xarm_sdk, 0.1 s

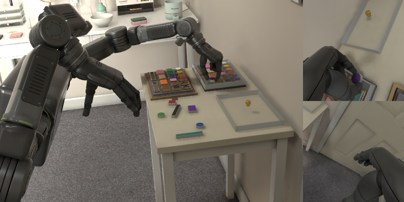R 368 -329 263, 0 0 -100, 100 0 0, 96, tips 15 -12 123, 21 106 124, 4 106 125, -13 107 122, -28 104 102. L 701 290 55, 2 0 -100, -84 54 -2, 11, tips 15 -28 124, 15 -64 125, 7 -44 65, -9 -41 58, -21 -40 52. Base. Camera 478 -1168 684, -1 90 -44, 100 -2 -8
right.set_servo_cartesian([368.3, -328.5, 263.0, -179.9, -0.2, 90.0])
right.set_gripper_position(850)
right.move_thumb(14.9, -12.0, 123.1)
right.move_index(21.1, 105.6, 124.2)
right.move_middle(3.9, 106.3, 125.3)
right.move_ring(-12.5, 106.7, 121.6)
right.move_little(-28.2, 104.3, 102.2)
left.set_servo_cartesian([700.8, 289.8, 55.1, -178.8, 0.5, -122.8])
left.set_gripper_position(99)
left.move_thumb(15.1, -27.9, 123.7)
left.move_index(15.5, -64.2, 125.1)
left.move_middle(6.7, -44.0, 64.9)
left.move_ring(-9.5, -40.7, 57.7)
left.move_little(-21.2, -40.1, 52.3)
base.move(0.0, 0.0, 0.0)

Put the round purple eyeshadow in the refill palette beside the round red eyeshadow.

right.set_servo_cartesian([368.2, -328.5, 263.1, -179.9, -0.1, 90.0])
left.set_servo_cartesian([645.3, 308.9, 55.8, -178.6, 0.2, -124.2])
left.set_gripper_position(0)
left.move_thumb(15.7, -35.2, 121.7)
left.move_index(16.5, -56.1, 123.0)
left.move_middle(6.7, -44.0, 63.9)
left.move_ring(-9.5, -41.3, 57.2)
left.move_little(-21.0, -40.4, 51.8)
base.move(0.0, 0.2, 0.0)
